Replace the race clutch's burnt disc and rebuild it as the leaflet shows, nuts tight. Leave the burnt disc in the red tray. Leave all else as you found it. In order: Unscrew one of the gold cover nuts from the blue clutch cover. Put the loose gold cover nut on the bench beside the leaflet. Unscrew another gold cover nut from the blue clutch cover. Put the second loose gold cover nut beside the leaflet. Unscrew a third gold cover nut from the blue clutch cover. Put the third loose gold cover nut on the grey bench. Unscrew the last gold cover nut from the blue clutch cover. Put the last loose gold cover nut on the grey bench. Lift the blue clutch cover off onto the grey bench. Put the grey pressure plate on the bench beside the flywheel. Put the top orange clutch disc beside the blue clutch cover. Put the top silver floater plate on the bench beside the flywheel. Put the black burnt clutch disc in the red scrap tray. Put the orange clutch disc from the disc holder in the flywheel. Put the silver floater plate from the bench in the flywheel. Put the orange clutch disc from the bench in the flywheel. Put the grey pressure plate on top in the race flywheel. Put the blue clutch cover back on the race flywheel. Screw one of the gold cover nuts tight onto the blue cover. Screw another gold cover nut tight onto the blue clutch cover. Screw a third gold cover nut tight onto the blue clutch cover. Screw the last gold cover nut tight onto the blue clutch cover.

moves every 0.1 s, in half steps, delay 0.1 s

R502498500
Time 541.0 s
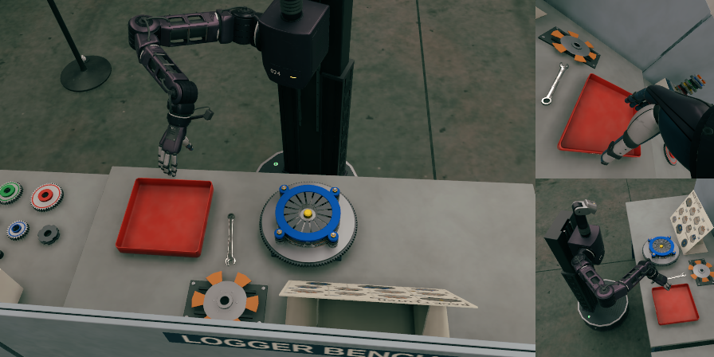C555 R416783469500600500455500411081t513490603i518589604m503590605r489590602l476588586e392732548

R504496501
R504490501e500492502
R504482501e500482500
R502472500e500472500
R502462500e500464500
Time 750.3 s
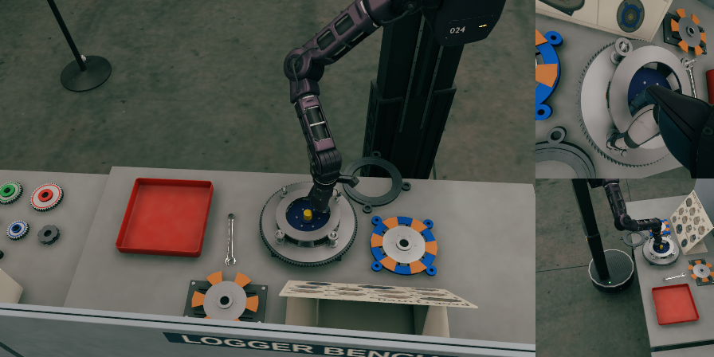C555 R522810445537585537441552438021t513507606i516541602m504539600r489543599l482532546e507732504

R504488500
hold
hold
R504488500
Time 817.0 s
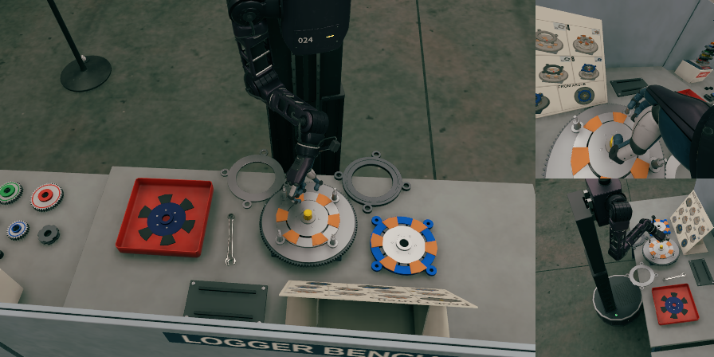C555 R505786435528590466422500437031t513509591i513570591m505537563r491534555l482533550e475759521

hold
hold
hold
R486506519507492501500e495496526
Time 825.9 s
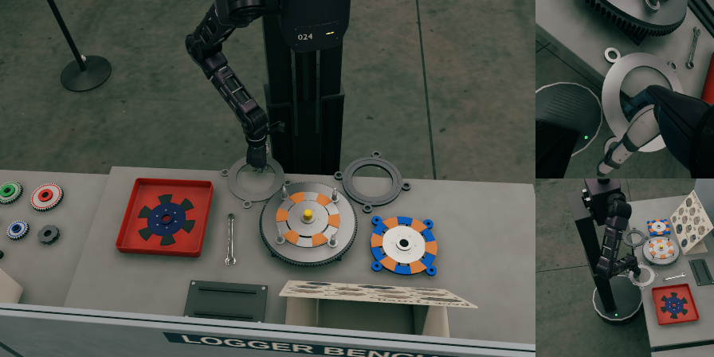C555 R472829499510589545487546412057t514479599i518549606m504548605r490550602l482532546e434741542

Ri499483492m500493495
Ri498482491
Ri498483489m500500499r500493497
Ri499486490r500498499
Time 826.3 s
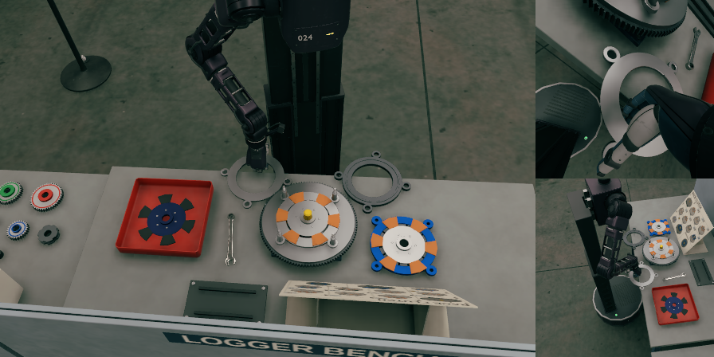C555 R472830498510589545487546412045t514479599i518536600m504538599r491541598l482532546e434742541

Ri500490492
Ri501496495m500504501r500502501
Ri500503499
Ri500509503
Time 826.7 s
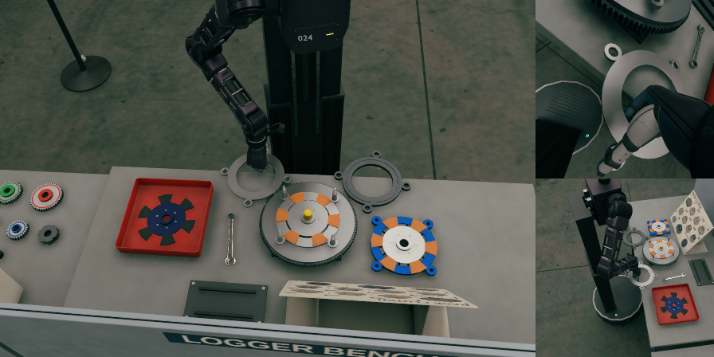C555 R473832501510587549488549414044t514479599i517532596m504538598r490540598l482532546e435742541

Ri501511504m500500499
R502498495i502512506m500499498
Ri502503503m500498497
Ri500496500m500498497
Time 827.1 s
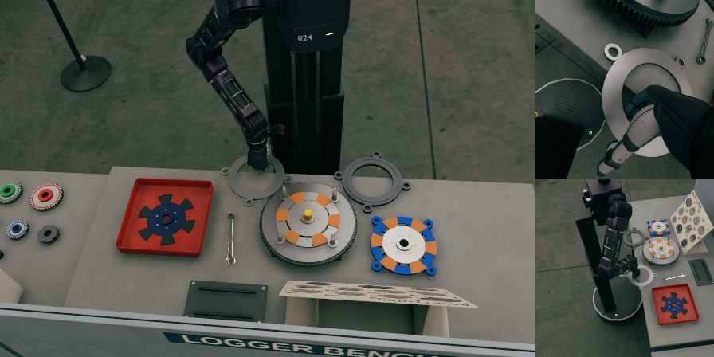C555 R473832501511586550489551415049t514479599i518544601m504537596r490540598l482532546e434743540

R501500497502500499500i499492498m500499498
R502500499508500499500
R504500500514500498500
R504498500
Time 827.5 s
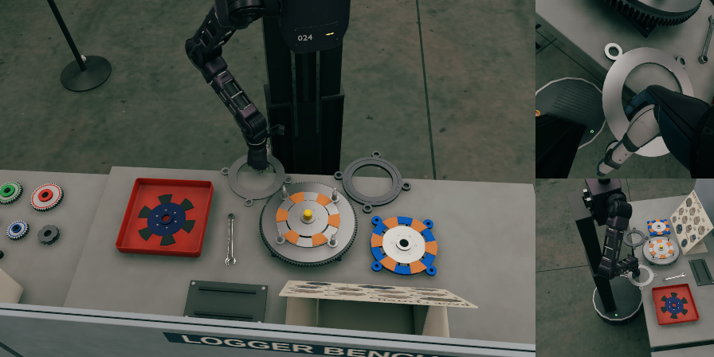C555 R473832501511584553489554416045t514479599i517537600m504537595r490540598l482532546e434743539

R505494502508500499500
R503488501e487496490
R503484501508498499500i500500499e484496487
R501482497508500499500i500498498
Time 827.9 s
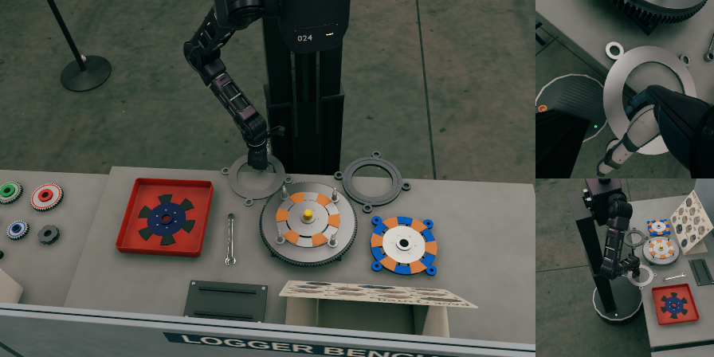C555 R473830502512581557490558419047t514479599i517538600m504539596r490540598l482532546e432743537

R503484497507500497500i500497497m501497496
R503486497507500497500i499496497
R501488497508500499500i499495498m501496495
hold
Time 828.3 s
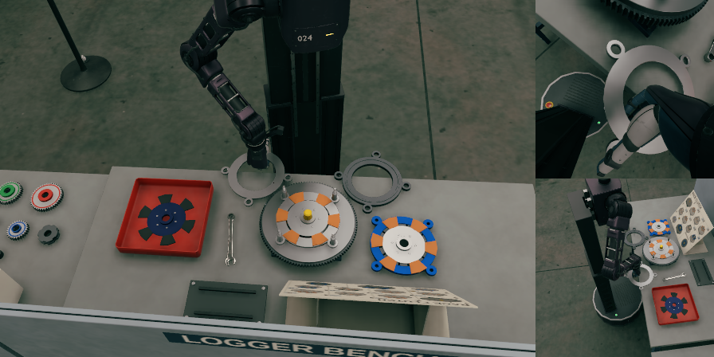C555 R473828502513578562491563423046t514479599i516536598m503539595r490540598l482532546e431742535

Ri500497500
Ri501499500
Ri501500501
Ri501502501
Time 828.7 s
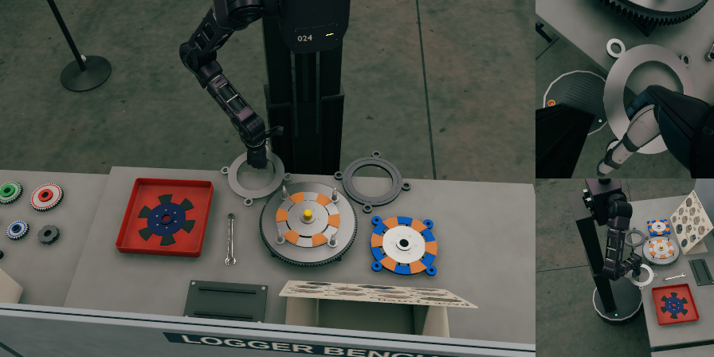C555 R473827502513577562490564423045t514479599i517535599m504539595r490540598l482532546e431742535

R502498499496498501500i502502501
R502498499492494501500i501503500
R502496499490494502500i501502498
Ri499501498
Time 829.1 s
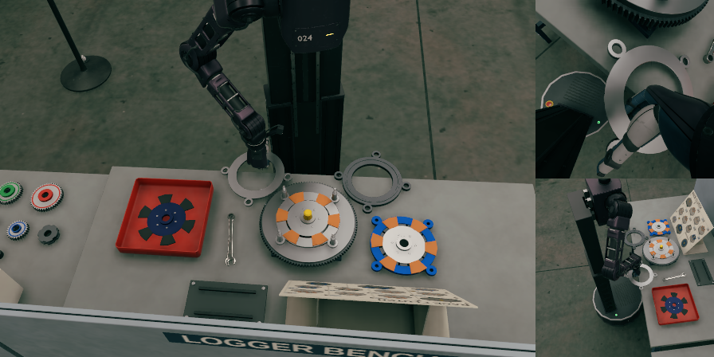C555 R473827502512579560492561421047t514479599i518538600m504539595r490540598l482532546e431742535

Ri499499499
hold
hold
Rt499506503
Rt499515506i500499501
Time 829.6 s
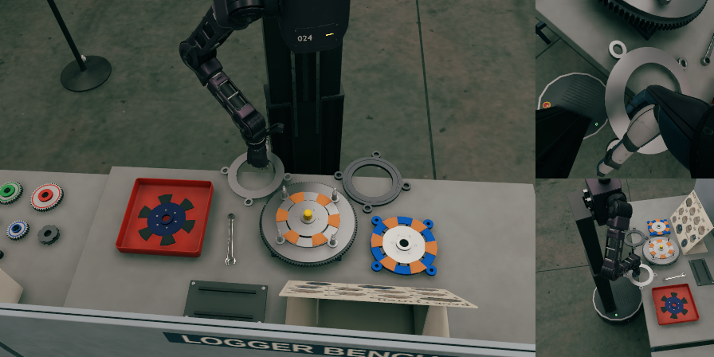C555 R473827502511580559492560420047t514479599i517537598m504540595r490540598l482532546e431742536

Rt499525505
Rt499526503
Rt500521500i499498499
Rt501528495i499496498
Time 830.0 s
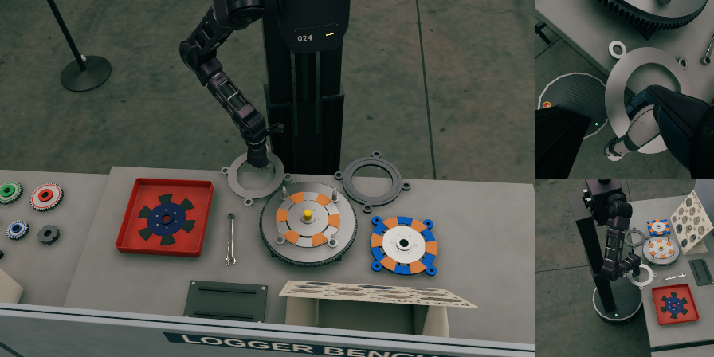C555 R473827502511580559492560420026t512502604i517539601m503541596r490541598l482532546e431742536

Rt502535491i499493496m501495494r500499499
Rt503538489i500490494r500497498
Rt504535489i500485491m501493493r501494497
Rt504526495i501483489m502493493r501491495
